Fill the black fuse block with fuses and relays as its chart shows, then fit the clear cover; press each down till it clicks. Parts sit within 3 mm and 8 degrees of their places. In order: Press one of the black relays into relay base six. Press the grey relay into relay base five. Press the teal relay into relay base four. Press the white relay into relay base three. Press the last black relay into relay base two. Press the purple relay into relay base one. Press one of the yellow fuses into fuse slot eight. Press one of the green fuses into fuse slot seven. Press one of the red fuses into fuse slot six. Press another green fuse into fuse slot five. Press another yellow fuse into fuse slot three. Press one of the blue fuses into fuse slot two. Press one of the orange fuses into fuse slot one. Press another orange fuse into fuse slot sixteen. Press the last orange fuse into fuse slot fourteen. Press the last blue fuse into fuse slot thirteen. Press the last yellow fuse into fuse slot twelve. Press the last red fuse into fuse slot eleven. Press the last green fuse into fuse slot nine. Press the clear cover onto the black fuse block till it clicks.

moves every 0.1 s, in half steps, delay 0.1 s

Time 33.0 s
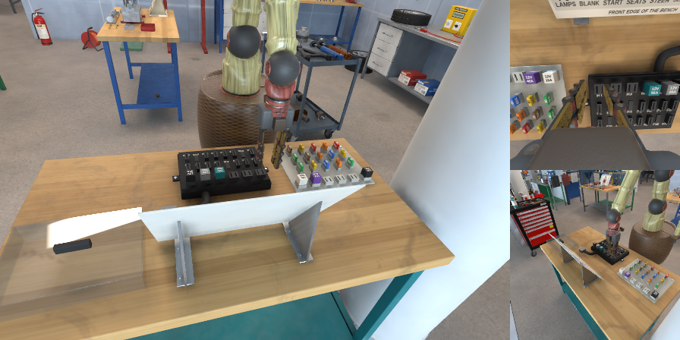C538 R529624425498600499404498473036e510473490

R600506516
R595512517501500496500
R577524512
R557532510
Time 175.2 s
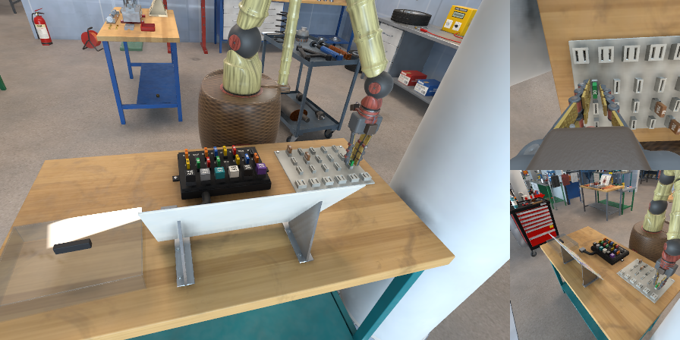C538 R603641461500600500404500473020e550487499

hold
hold
hold
hold
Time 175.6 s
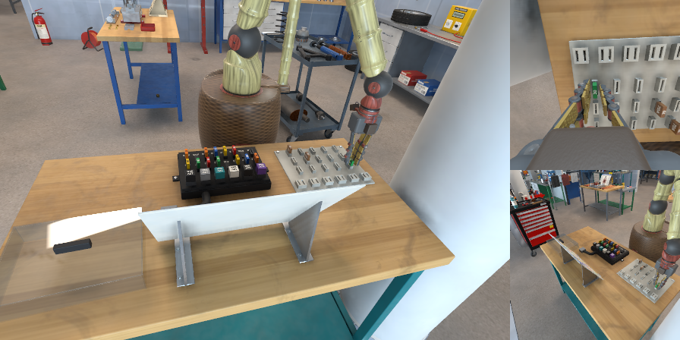C538 R603641461500600500404500473018e550487499

hold
hold
hold
hold
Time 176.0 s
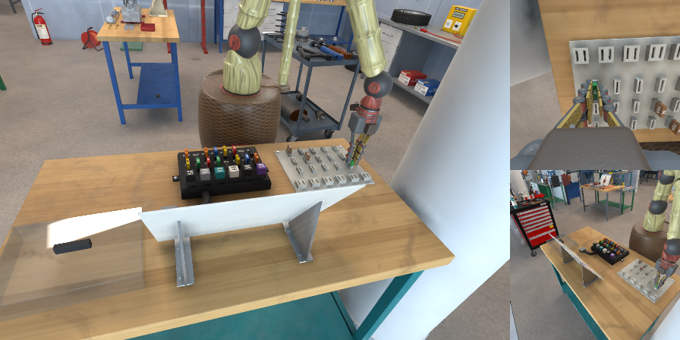C538 R603641461500600500404500473008e550487499

hold
R497494503
R497480503
R496460502
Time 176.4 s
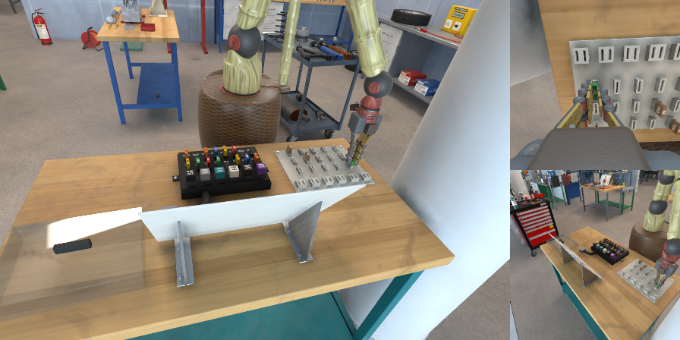C538 R603640461500600500404500473008e549486500

R496438502
R487424502
R460424500
R430436497
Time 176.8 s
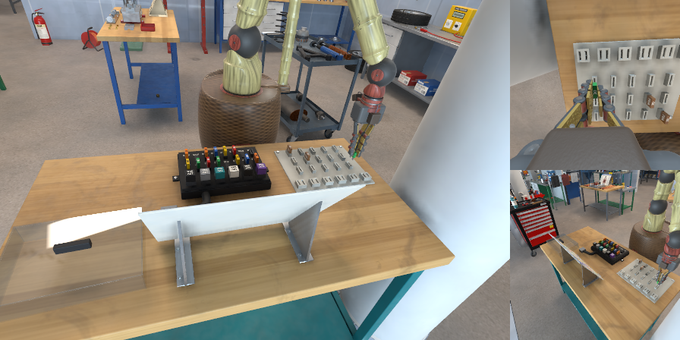C538 R601627461501600499404500473008e541478505

R403460498
R391480497
R385494498
R385498498
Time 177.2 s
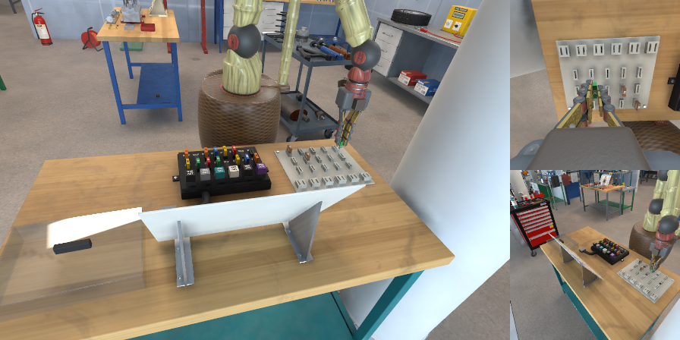C538 R581620460501600500404501473008e527471509

R384500496
R382500498
R382498498
R382498498
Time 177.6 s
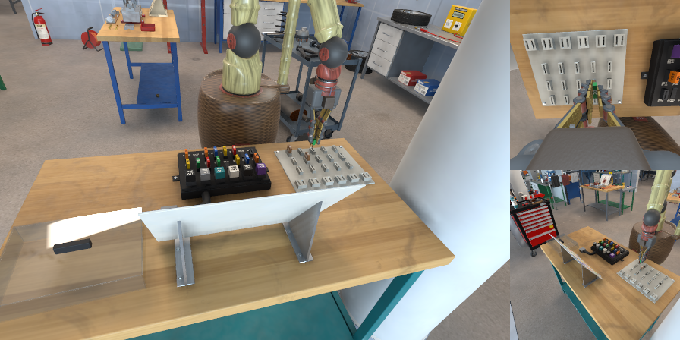C538 R557620459502600500404502473008e515468512

R384498496
R384500496
R382500498
R385502498
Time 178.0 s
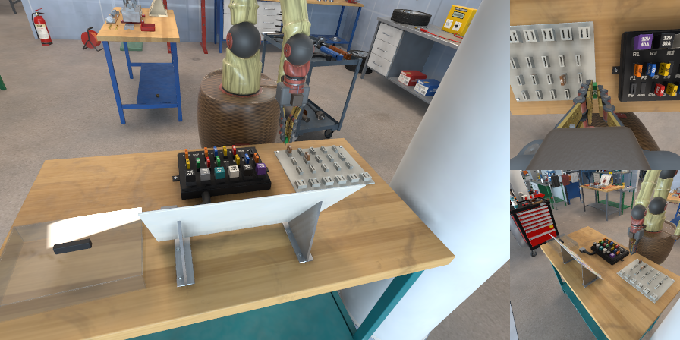C538 R533620457502600500404502473008e505466516

R398510498
R416518498
R445526499
R472526499
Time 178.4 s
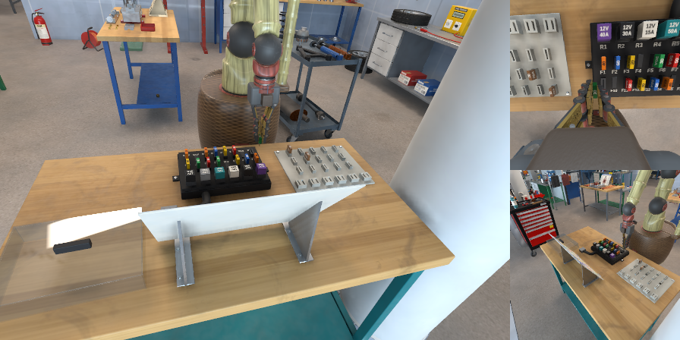C538 R514623457502600500404502473008e501467514

R489518501
hold
hold
hold
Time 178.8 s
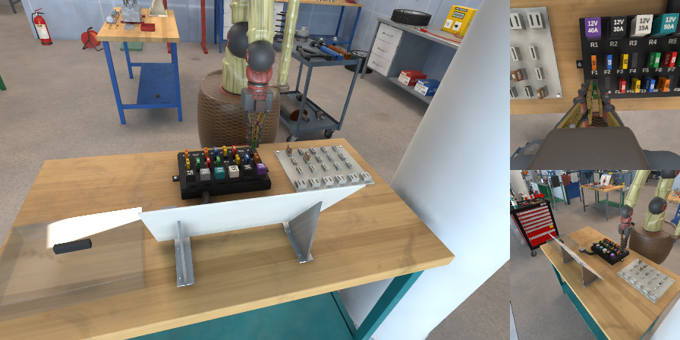C538 R512626456500600500404500473008e501468512

R499502502500500500500
R499508502
R499512502
R497514503
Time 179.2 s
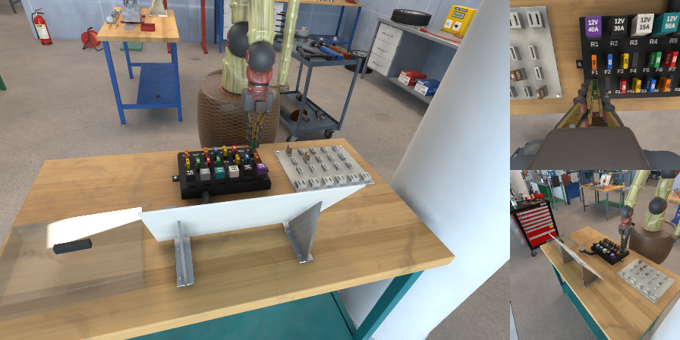C538 R512628456500600500404500473008e501469510

R497516503
R497518503
R499522502500500500500
R497522503e506510468
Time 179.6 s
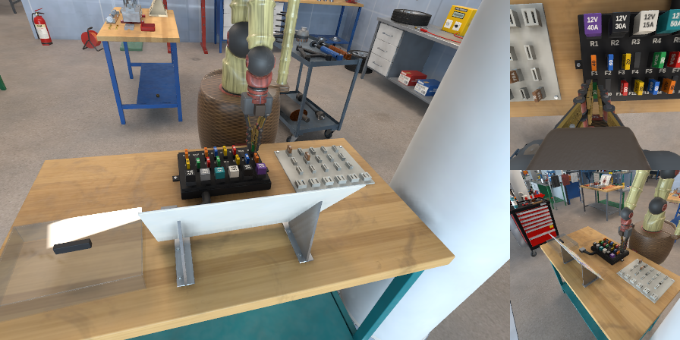C538 R512631457500600500404500473008e502470507

R497520503
hold
hold
R499504502
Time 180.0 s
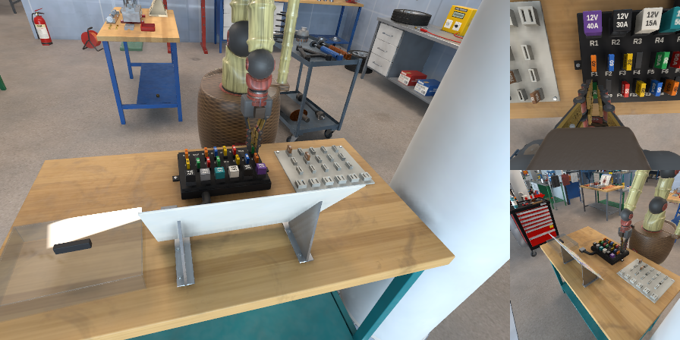C538 R512632457500600500404500473008e502470505

R499498502500500500512
R499496502
hold
hold
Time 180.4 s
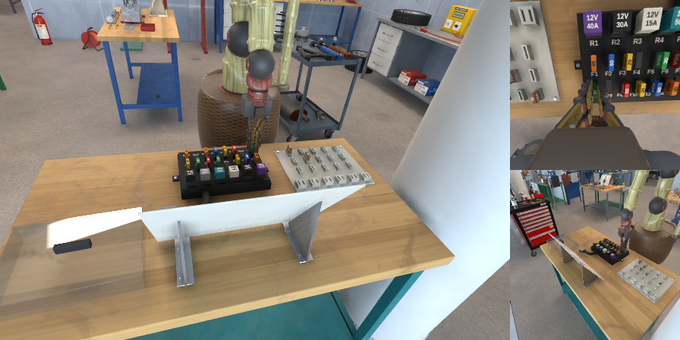C538 R512632456500600500404500473010e502470506

hold
hold
R497494503
R497480503
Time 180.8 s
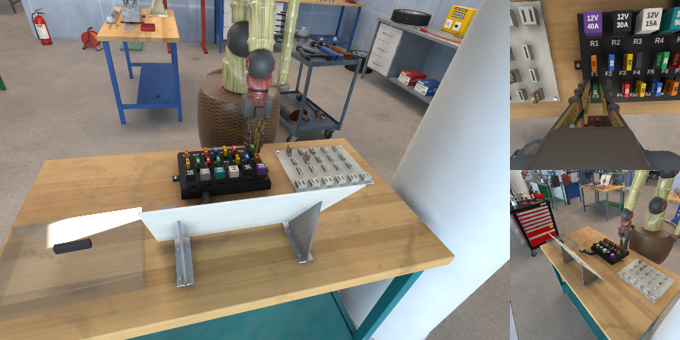C538 R512631457500600500404500473020e502470506

R497464503
R497448500
R491442498500500500522
R469448478500496500500
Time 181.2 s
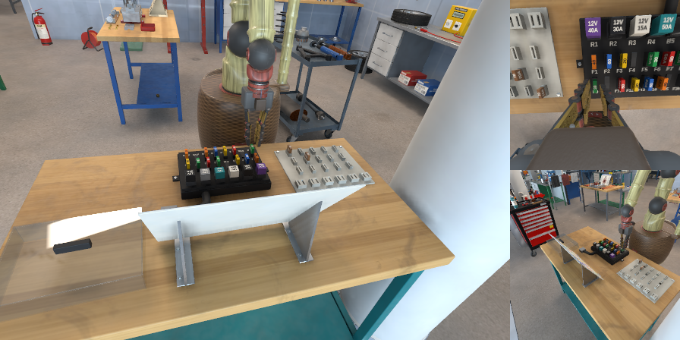C538 R511622456500600499404500473020e500466515

R444462461502492501500
R424478441502486501500
R414492435502478501500
R409496431500468500500
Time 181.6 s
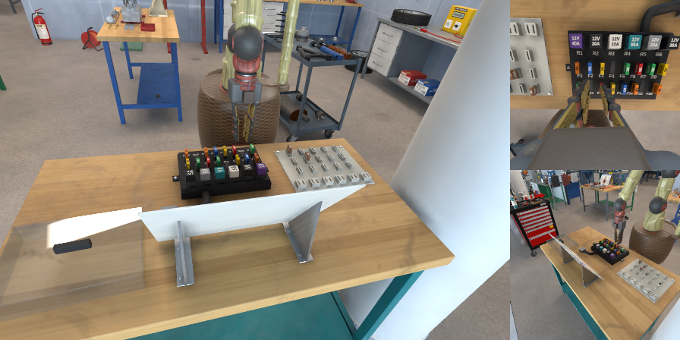C538 R497617445501600500407501463029e496465511

R408496435500464503500
R408498435499462504500
R411498435497462503500
R411498432499462502500
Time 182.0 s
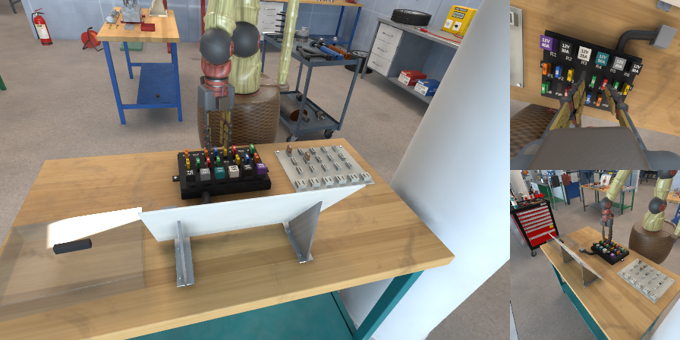C538 R479617431501600500420501440042e489469500

R409498434500462503500
R409500434499462504500
R411498432497462503500
R411496432497462503500
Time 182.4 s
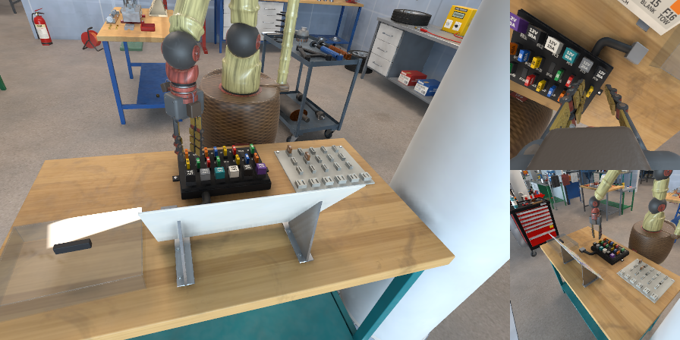C538 R460617416501600501440501420042e481474489

R412498433499460502500
R412498433500460503500
R412498433500462503500
R413498432497462503500
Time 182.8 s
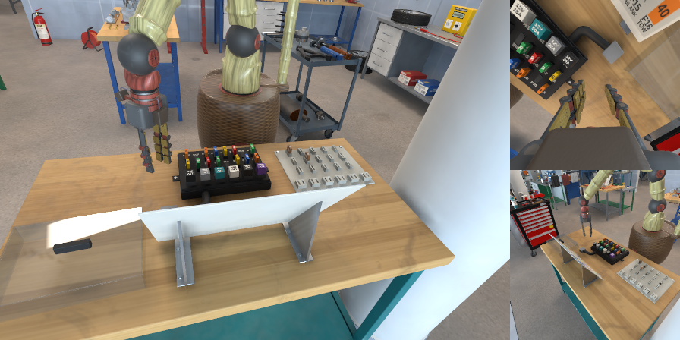C538 R441617401501600501465502406042e471481478

R418498430497462503500
R420496427497462503500
R421496426499464502500
R427498423499464502500
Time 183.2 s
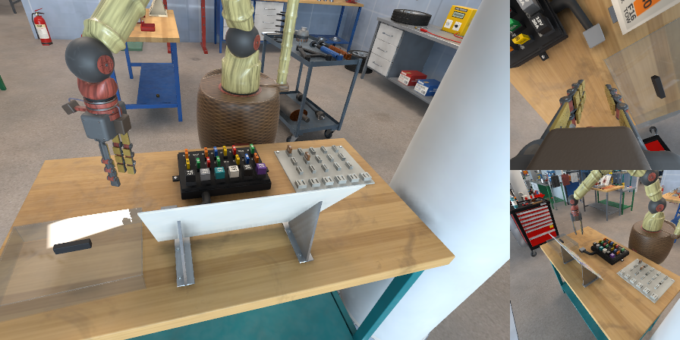C538 R424617385501600501492501400042e462492467

R431498418499462502500
R442496412497462503500
R456496408497466503500
R483498408497472500500
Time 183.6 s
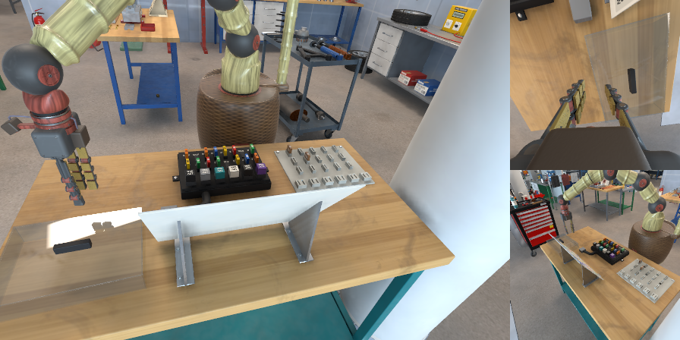C538 R411617366500600501519501402042e454508454

R507502410497478500500
R520512419497484503500
R521524433497492503500
R516532461
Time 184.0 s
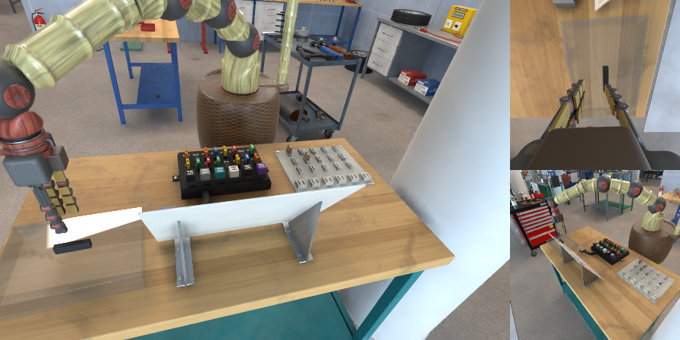C538 R413620349500600501531501405042e454526443

R508530485497500500500
R503514500
hold
hold
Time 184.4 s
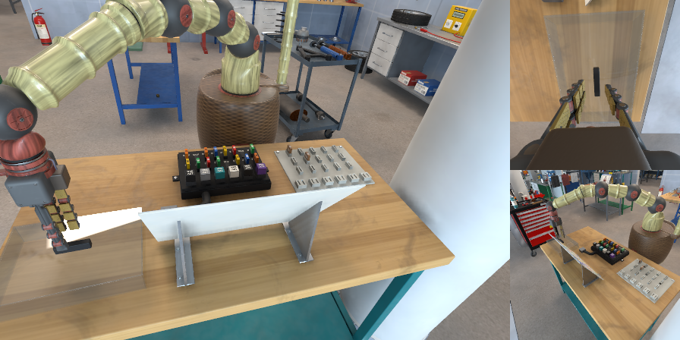C538 R413624346500600500531500405042e454530442

R503498503
R503502503500500500486
R508512499
R514522499500498500482
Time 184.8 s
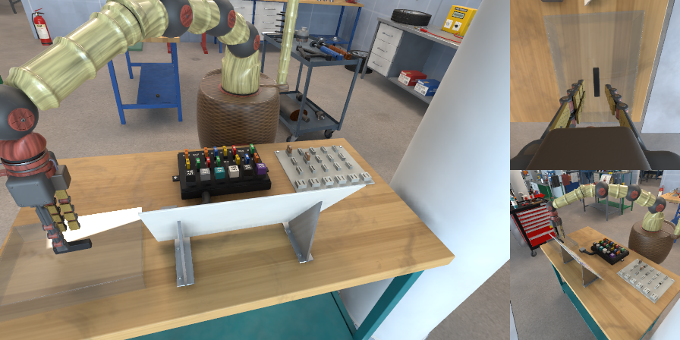C538 R414626346500600500531500405042e454531441

R513526501
R506522502
R502510504
hold
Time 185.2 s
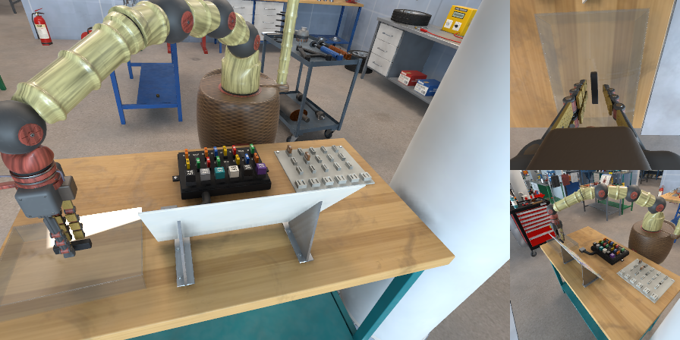C538 R415631346500600500532500405026e454533440

hold
R503496503500500500476
hold
hold
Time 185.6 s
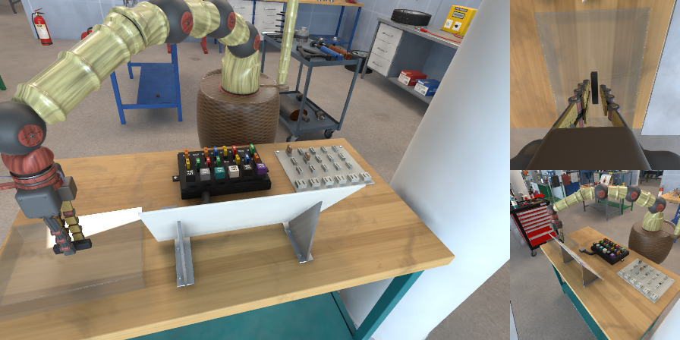C538 R415631346500600501532500405014e454534440

hold
R503496505
hold
R503494505
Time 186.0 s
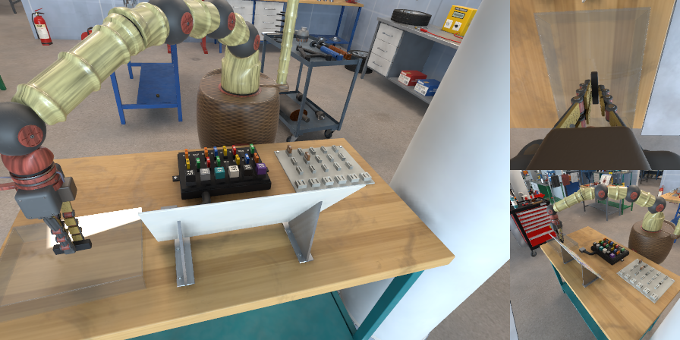C538 R415631346500600501532500405013e454534440

R502478504
R502458504
R502430504
R502412513
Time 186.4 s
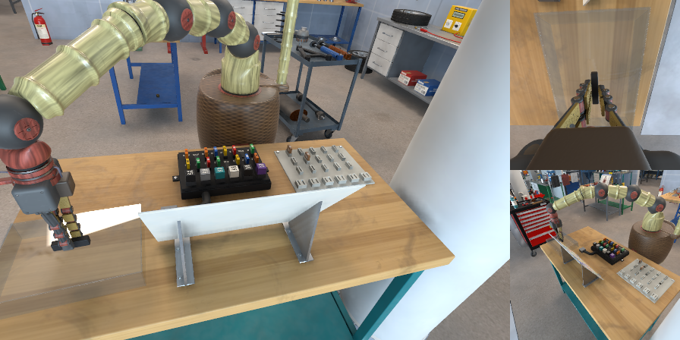C538 R415625346500600501532500405013e455530441

R495408533
R487420560
R479444585500502500500
R475466601
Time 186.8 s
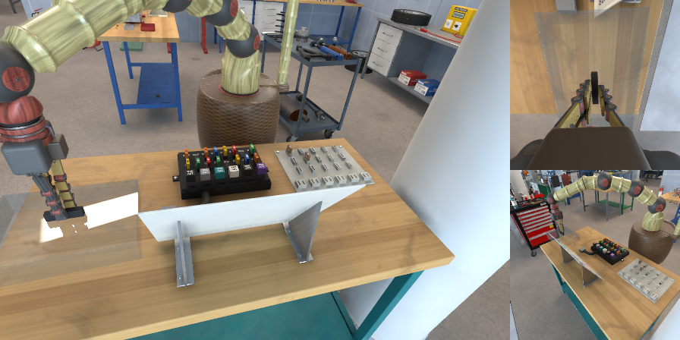C538 R412609356500600499531500405013e455512451

R482486609
R487492609
R503496606503502500500
R517494605
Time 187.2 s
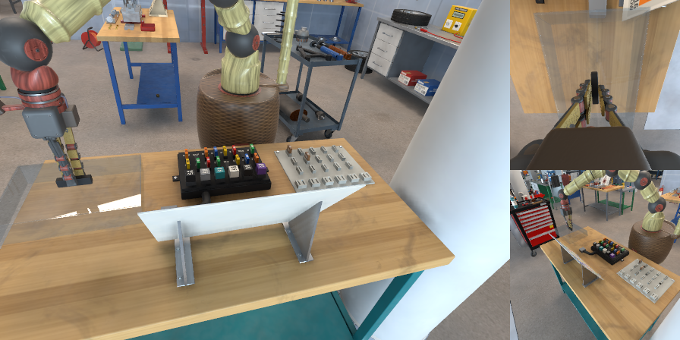C538 R409608379500600499530499405013e456495465

R536494604
R552494599
R565496592501502498500
R573496583
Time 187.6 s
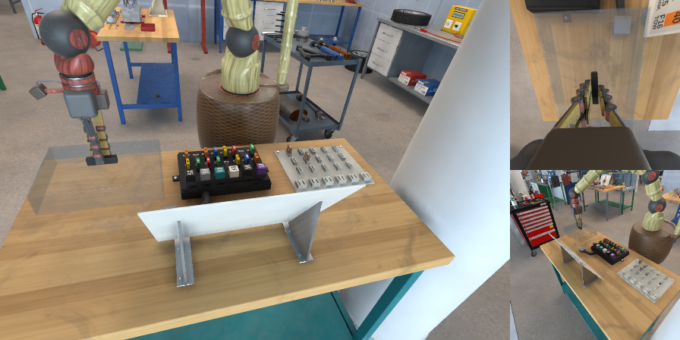C538 R419608399500600499529499404013e463482479

R583496575
R588496569
R593496563503502500500
R596496558501502498500
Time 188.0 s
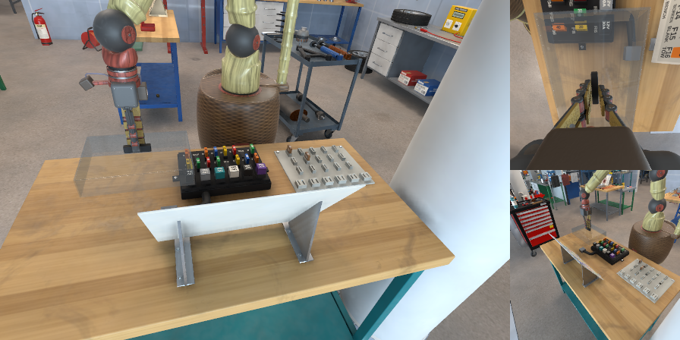C538 R436608414499600499528500404013e473474491

R598496552
R600496550
R602496547501502498500
R604496546
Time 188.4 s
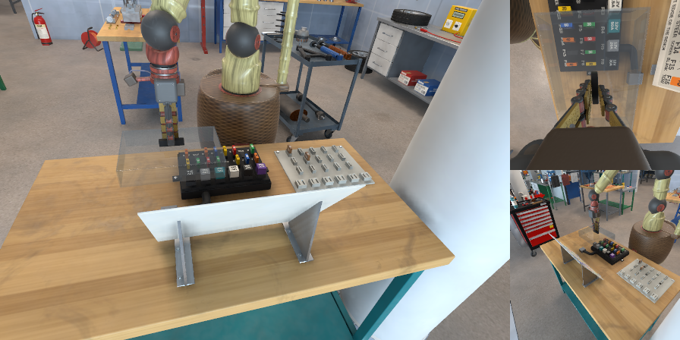C538 R457608425499600499527500404013e483468500

R605496544
R602496542
R592496538
R582496534
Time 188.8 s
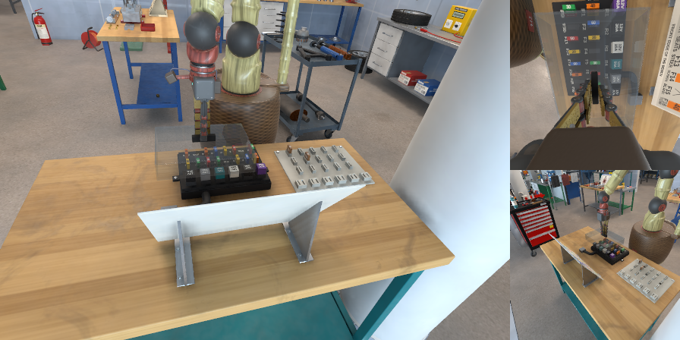C538 R478609434499600500527500404013e491465509

R561496524
R541496517
R519496509
hold
